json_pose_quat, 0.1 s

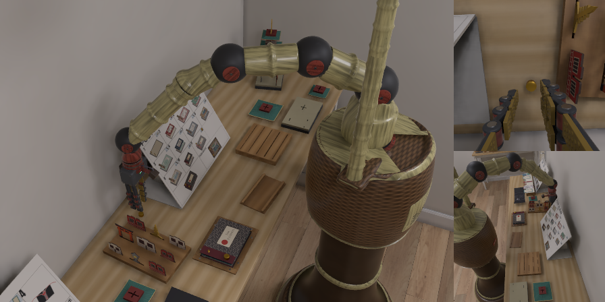R 596 493 72, -1 0 -100, -24 97 0, 31. Base. Camera -431 1282 1447, 46 -57 -67, -79 -62 -1
{"arm": {"position": [0.596, 0.493, 0.072], "rotation": [0.003, 0.120, -0.993, -0.001], "gripper": 0.031}, "base": [0.000, 0.000, 0.000]}

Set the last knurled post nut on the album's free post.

{"arm": {"position": [0.597, 0.494, 0.062]}}
